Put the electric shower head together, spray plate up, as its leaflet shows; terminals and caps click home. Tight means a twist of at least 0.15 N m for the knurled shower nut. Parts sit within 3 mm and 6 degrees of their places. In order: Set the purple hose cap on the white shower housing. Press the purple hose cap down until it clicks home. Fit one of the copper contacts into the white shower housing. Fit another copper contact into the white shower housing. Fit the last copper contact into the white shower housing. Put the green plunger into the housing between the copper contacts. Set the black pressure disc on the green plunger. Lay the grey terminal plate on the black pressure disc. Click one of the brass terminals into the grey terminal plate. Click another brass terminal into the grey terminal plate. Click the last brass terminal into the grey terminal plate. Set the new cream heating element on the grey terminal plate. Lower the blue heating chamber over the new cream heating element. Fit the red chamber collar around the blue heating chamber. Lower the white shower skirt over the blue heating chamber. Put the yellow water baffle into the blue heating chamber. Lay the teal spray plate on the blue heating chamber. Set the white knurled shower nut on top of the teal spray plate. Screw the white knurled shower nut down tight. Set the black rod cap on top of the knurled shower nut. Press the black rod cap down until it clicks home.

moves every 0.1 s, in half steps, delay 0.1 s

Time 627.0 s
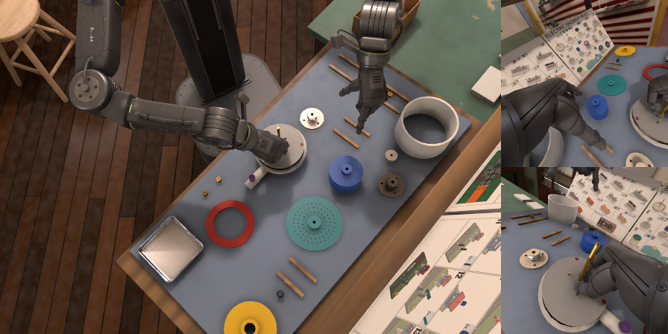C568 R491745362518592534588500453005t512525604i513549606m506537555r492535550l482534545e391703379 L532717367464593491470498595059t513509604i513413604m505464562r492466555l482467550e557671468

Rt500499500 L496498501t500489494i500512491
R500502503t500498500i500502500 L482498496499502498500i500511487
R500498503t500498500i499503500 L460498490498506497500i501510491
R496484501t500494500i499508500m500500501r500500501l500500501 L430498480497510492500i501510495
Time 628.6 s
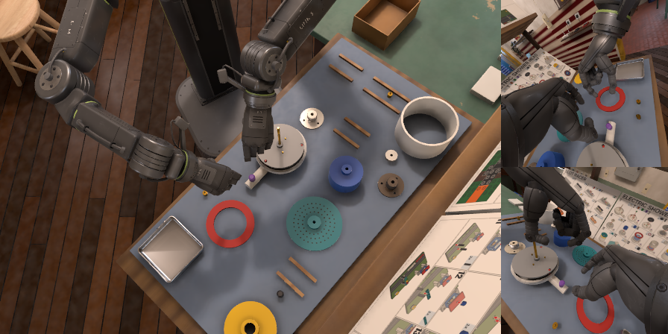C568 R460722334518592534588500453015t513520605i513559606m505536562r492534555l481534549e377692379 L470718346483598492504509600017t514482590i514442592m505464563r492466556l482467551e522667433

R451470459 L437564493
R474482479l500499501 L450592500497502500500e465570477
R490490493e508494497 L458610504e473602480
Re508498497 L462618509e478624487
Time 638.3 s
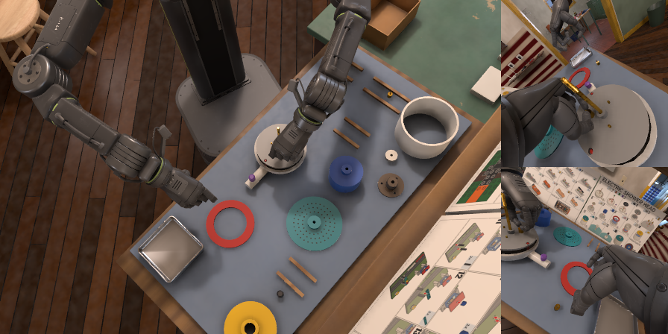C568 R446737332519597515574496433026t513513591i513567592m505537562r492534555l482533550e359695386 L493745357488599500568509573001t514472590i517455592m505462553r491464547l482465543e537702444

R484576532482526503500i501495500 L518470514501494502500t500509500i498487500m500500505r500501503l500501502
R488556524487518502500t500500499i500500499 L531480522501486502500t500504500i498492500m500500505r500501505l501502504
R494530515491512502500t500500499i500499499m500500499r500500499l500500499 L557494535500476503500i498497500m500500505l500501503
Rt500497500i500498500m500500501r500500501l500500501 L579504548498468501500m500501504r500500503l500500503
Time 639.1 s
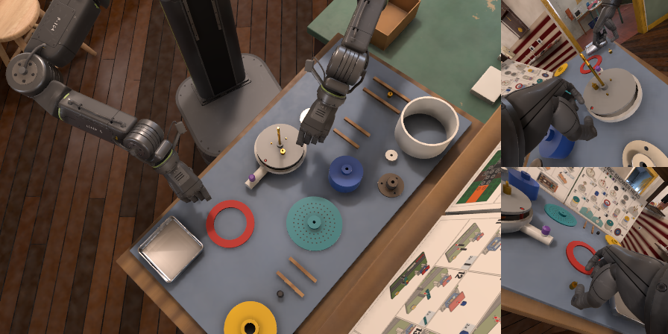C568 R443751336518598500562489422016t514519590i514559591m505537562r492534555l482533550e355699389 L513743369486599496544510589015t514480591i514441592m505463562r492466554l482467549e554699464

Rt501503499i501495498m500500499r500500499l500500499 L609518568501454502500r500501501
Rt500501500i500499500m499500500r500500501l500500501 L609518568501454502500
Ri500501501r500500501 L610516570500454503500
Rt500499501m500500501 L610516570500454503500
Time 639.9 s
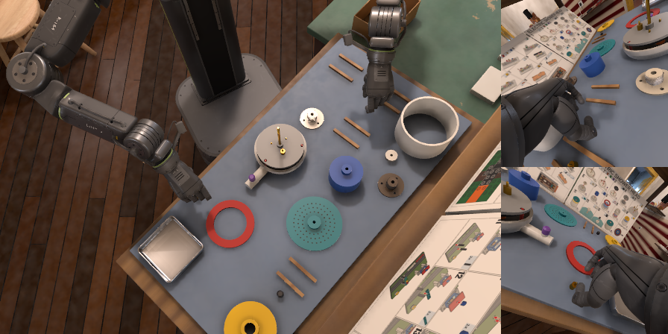C568 R443751336517598500562489422015t514520591i514559591m505537562r492534556l482533550e355699389 L551749393488599488489510599015t514480591i514441592m505463562r492466556l482467550e564697496

L576512548500468500500
L554508535500476500500
L530504520
L513500510500494500500
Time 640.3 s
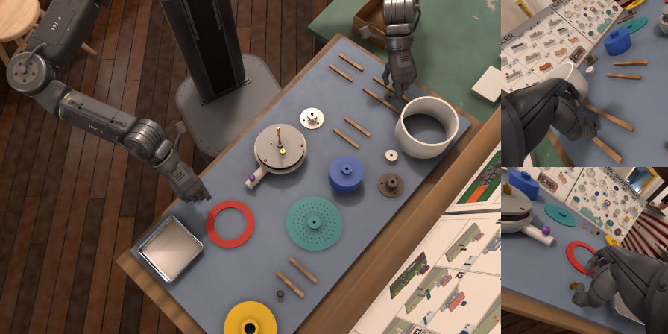C568 R443751336517598500562489422015t514520591i514559591m505537562r492534556l482533550e355699389 L563751400489598486472510595015t514480591i514441592m505463562r492466556l482467550e565696503

hold
L498498501
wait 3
R498500501 L497500500
R497500500
L497500500
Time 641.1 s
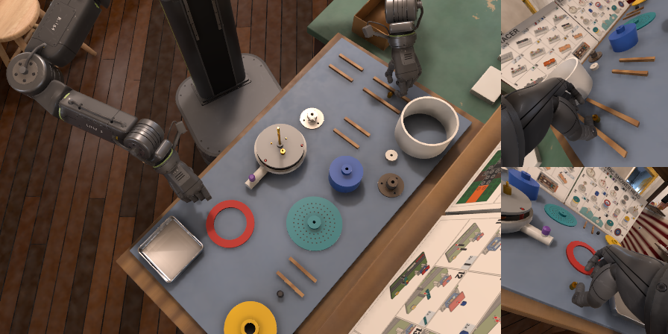C568 R443751336517598500562489422015t514520591i514559591m505537562r492534556l482533550e355699389 L564751401489598486470510595015t514480591i514441592m505463562r492466556l482467550e565696503

hold
R498500501
hold
hold
R500512503t500505500i500495500
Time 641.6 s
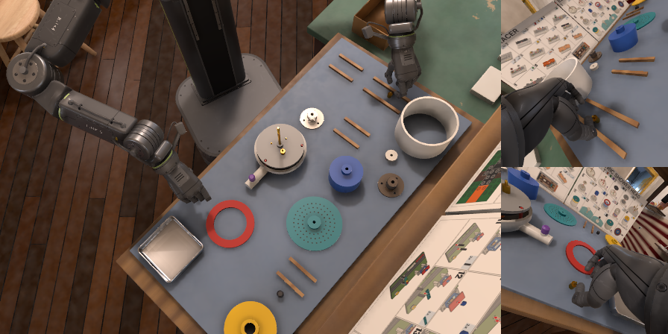C568 R443752336517598500562489422015t514520591i514559591m505537562r492534556l482533550e355699389 L564752401489598486470510595015t514480591i514441592m505463562r492466556l482467550e565696503

R500524503
R500534503i500495500
R498534501i500495500
R498524501t500501500i500495500
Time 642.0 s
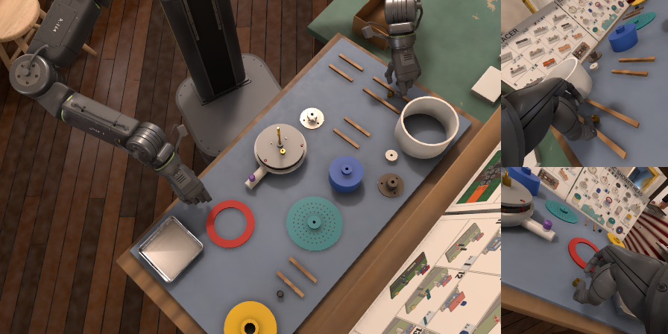C568 R443757336517598500562489422007t514525591i515553592m505537562r492534556l482533550e356701389 L564752401489598486470510595015t514480591i514441592m505463562r492466556l482467550e565696503

R498512501500498500500t500502500i500495500
R500502503t500503500i500495500
R500498503500500500500t500503500i500495500
Rt500503500i500495500
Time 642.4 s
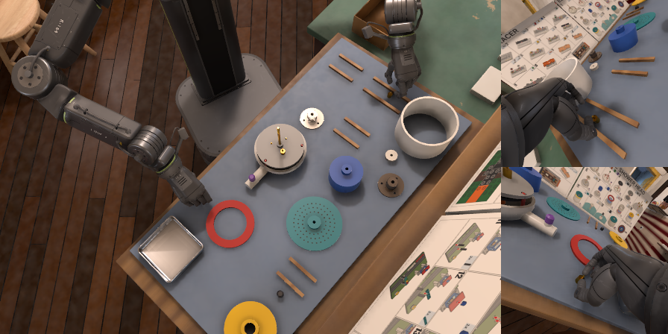C568 R443758336517598501563489423002t514527591i515547592m505537562r492534556l482533550e356702389 L564752401489598486470510595015t514480591i514441592m505463562r492466556l482467550e565696503

Rt500504499i500495499
Rt500504499i500497499
Rt500500499i500499499
Rt501502498i501497498m500500499r500500499l500500499
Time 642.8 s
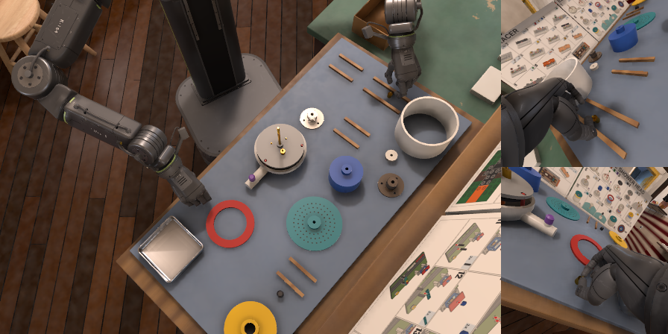C568 R443758336517598501562490422000t514530591i516544592m505537562r492534556l482533550e356702389 L564752401489598486470510595015t514480591i514441592m505463562r492466556l482467550e565696503

R498496501t501504498i501495497m500500497r500500497l501500498
R500484503t501506497i501494496
R504470505m500500497r500500497l501500498
R518462514t501507497i501494497m500500497l500500498
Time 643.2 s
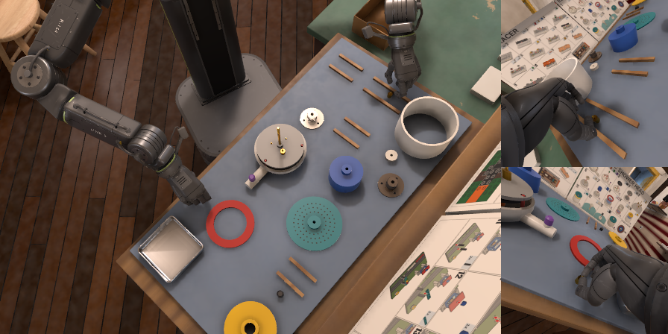C568 R443756336517598501562489423000t515530590i516543591m506537559r492534553l483533548e356701389 L564752401489598486470510595015t514480591i514441592m505463562r492466556l482467550e565696503

R535462523r500500498l500500498
R559462538m500500497r500500498l500500498
R580462550r500500498e544498475
R593460560500498500500m500500498r500500498l500501498e556502471
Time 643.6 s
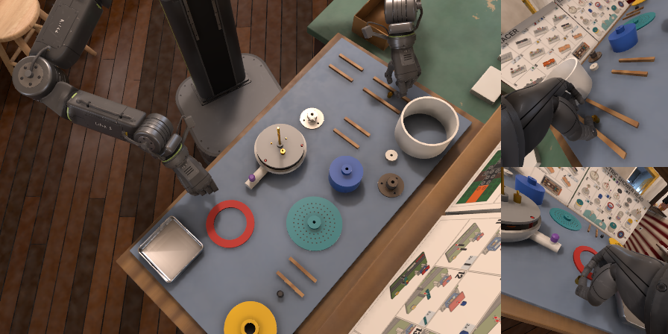C568 R452750342517598501562490422000t515531590i516542591m506537556r492533550l482533546e360701387 L564752401490598486470510595015t514480591i514441592m505463562r492466556l482467550e565696503

R601460564m500500498r500501498e569504468
R602458566
R601458564
R595460563m500501499r500501499l500501499
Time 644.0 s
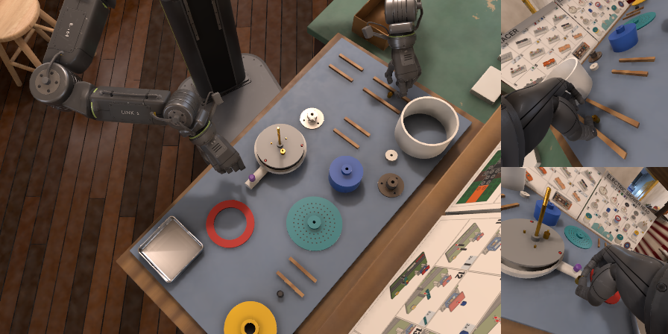C568 R467744352517599501563490423000t515531590i516542591m506537554r492534549l482534544e368701383 L564752401489598486470510595015t514480591i514441592m505463562r492466556l482467550e565696503

R589466558502498499500
R573478547
R555496536e556504491
R532516523r499501499
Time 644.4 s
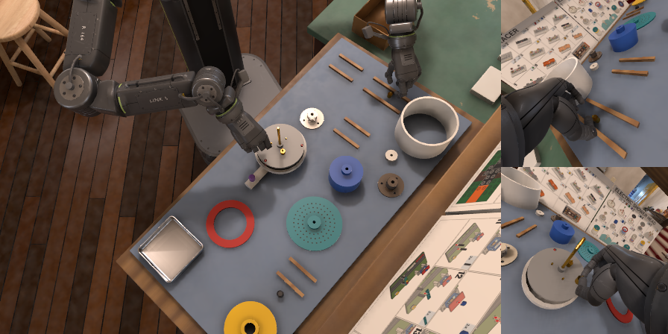C568 R482739361517598502563490423000t515531590i516542591m506538553r492535548l482535543e382702380 L564752401489598486470510595015t514480591i514441592m505463562r492466556l482467550e565696503

R516526515
R505522506
R500512503
hold
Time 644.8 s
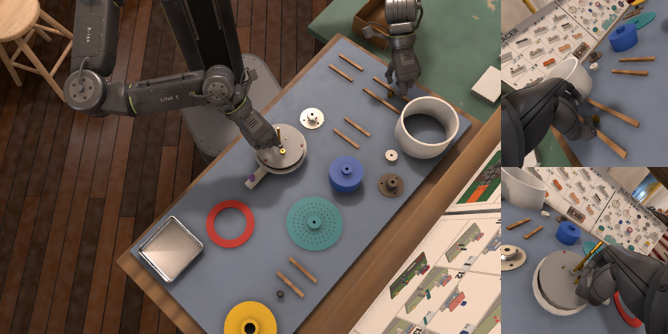C568 R486742364517598502563490423000t515531590i516542591m506538553r491536547l482535543e387704379 L564752401489598486470510595015t514480591i514441592m505463562r492466556l482467550e565696503

hold
hold
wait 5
R499502498504500499500
R500504497510500497500
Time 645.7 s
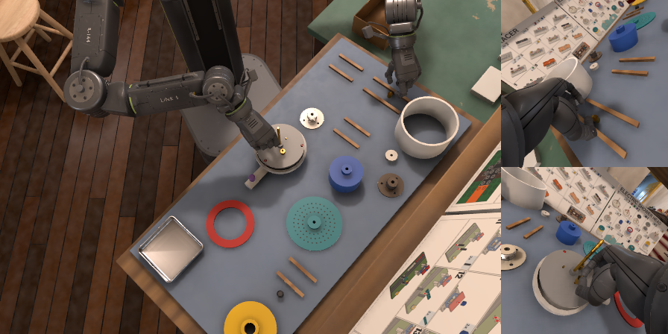C568 R486743364518598502563490423000t515531590i516542591m506538553r491536547l482535543e387704380 L564752401489598486470510595015t514480591i514441592m505463562r492466556l482467550e565696503

R500510497
R499516498
R498522501
R497526502
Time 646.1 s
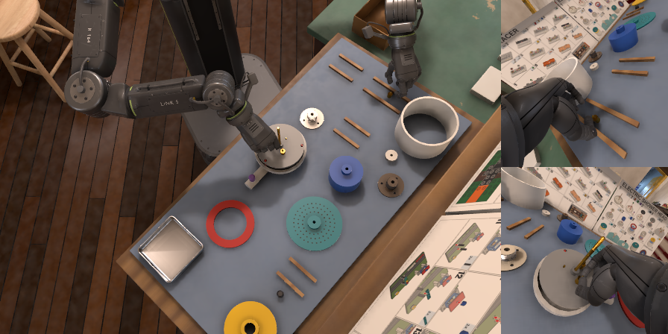C568 R486745363518598506563493423000t515531590i516542591m506538553r491536547l482535543e387706380 L564752401489598486470510595015t514480591i514441592m505463562r492466556l482467550e565696503

R497530502
R496538501
R498538501
R500532500
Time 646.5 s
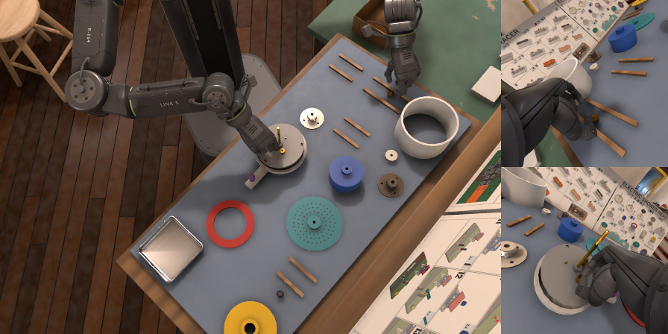C568 R486747363520598505563491423000t515531588i516543589m506538553r491536547l482535543e386707380 L564751402490598486470511595015t514480591i514441592m505463562r492466556l482467550e565696503

R500512500
R500494500
R498490501
R498492501
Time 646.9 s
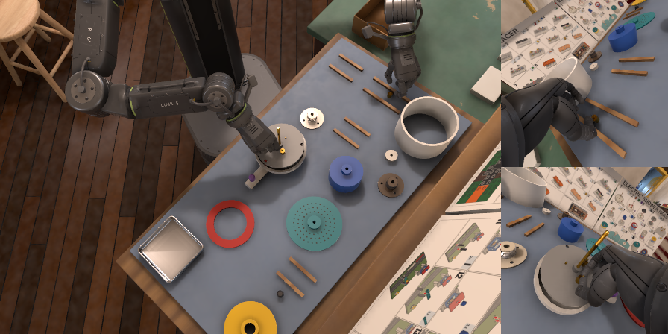C568 R486746363519598506563493423000t515530589i516542591m506538553r491536547l482535543e387707380 L564752401489598486470510595015t514480591i514441592m505463562r492466556l482467550e565696503

hold
hold
hold
hold
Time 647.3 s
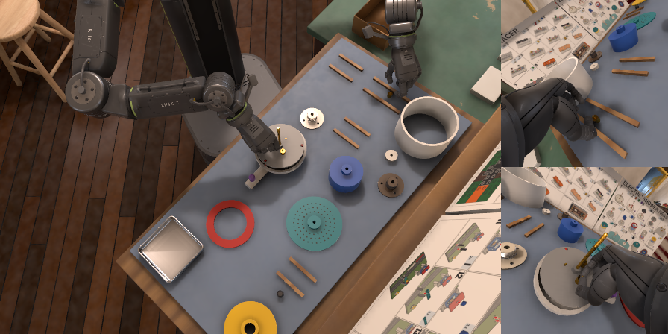C568 R486746363518598506563493423000t515531590i516543592m506538553r491536547l482535543e387706380 L564752401489598486469510595015t514480591i514441592m505463562r492466556l482467550e565696503

Rt501505498i501495497 L496512501t500497500i500504500
Rt500501499i500499499 L494524502t501495500i501505500
Rt500499500i500501500 L495532504i501506500
Rt500498500i500501500 L497532502i500505500
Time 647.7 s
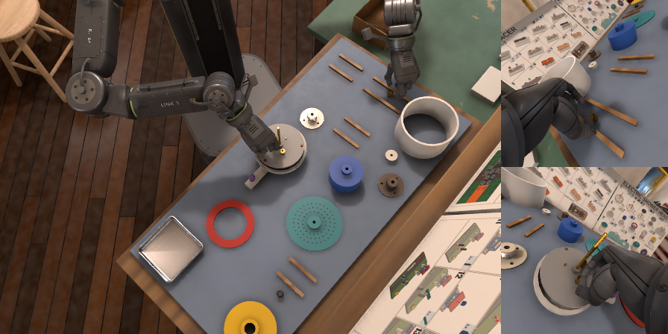C568 R486746363518598506563493423000t514530590i516543592m506538553r491536547l482535543e386706380 L564754401489598486470510595010t514477591i515445592m505463562r492466556l482467550e564696503

Rt500498500i500502500 L498522501t500498500i500505500
R498496501t500498500i500502500 L498512501499498498500t500498500i501506500
R497480502t500494500i499508500m500499502r500500501l500500501e501484494 Lt500497500i501506500
R494460502t499489500i498514500m500499505r500500503 L497500502500500500500t500497500i501506500
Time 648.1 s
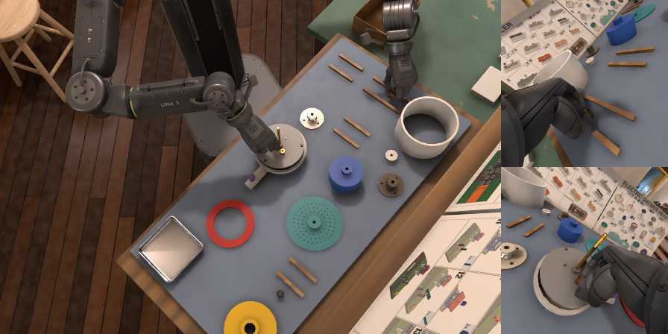C568 R486745363518598506563493423001t514528590i516546592m506538553r491536547l482535543e386706380 L564758401490598486469511595004t515474591i516452592m505463562r492466556l482467550e564698503

R486428501t499486501i498517500m500499506r500499503l501498503 Lt500497500i500505499
R474404499t499487502i498516499m500500505r500498505l500499503 Lt500496500i500503499
R464390499t499491501m499500504r500499503l500499504 Lt500496499
R463388501t498496500i499505500r500501503l500499503 Lt500499499i500502499
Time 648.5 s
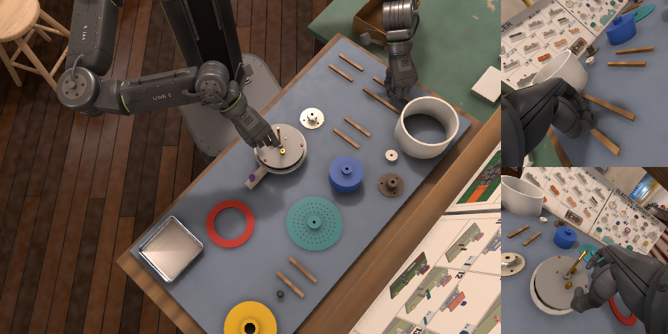C568 R483733363519598506563493423026t513512592i513565591m506537560r491534552l482534546e385701379 L564758401489598486469510595000t515470591i516457592m505463562r492466556l482467550e564698503

R468406501t499499499m500500502r500500502e479450496 Lt500497497i501505497m500500498r500500498l500500499
R476432501l501500501e488454497 L498496501m500500497l500500498
R486460501t501500499r500500501l501500501e489470498 L497484500t501495498i501506497r500500497
Rr500500501e494484499 L493470498t501496499i501504498m500500497l501500498
